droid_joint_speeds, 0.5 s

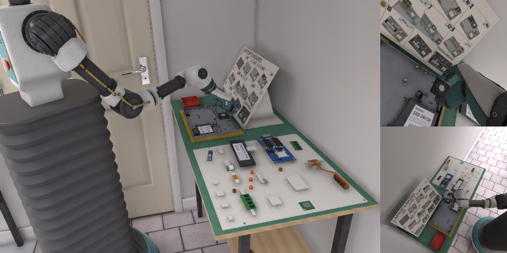R joints 29 -2 70 -20 -67 32, 600 -256 76, 0 -1 -100, 87 -49 0, 45, tips 16 18 124, 24 78 126, 6 78 125, -10 43 56, -22 42 51. Torso joints 436. Base. Camera -258 -1100 642, 55 70 -46, 76 -65 -7

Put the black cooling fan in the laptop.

[0.00, -0.03, -0.01, -0.05, 0.00, 0.03, 0.68, 0.000, 0.002, -0.002, 0.000, 0.000, 0.000, 0.000, 0.000, 0.000, 0.000, 0.000, 0.000, 0.000, 0.000, 0.000, 0.000, 0.000, -0.007, -0.005]
